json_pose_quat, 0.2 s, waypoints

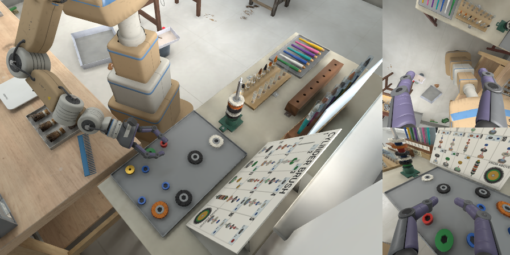R 384 -479 76, 88 20 -42, 22 -98 0, 32, tips 0 -24 146, 0 24 146. L 421 213 479, 0 0 -100, 0 -100 0, 126, tips 0 75 146, 0 -74 147. Base. Camera 622 -822 804, -20 51 -83, 93 37 1
{"right": {"position": [0.384, -0.479, 0.076], "rotation": [0.058, -0.838, -0.093, -0.534], "gripper": 0.032, "thumb": [0.000, -0.024, 0.146], "index": [0.000, 0.024, 0.146]}, "left": {"position": [0.421, 0.213, 0.479], "rotation": [0.001, -1.000, 0.000, 0.001], "gripper": 0.126, "thumb": [0.000, 0.075, 0.146], "index": [0.000, -0.074, 0.147]}, "base": [0.000, 0.000, 0.000]}

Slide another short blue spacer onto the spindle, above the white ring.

{"right": {"position": [0.363, -0.522, 0.054], "rotation": [0.069, -0.834, -0.107, -0.537], "gripper": 0.033, "thumb": [0.000, -0.025, 0.146]}}
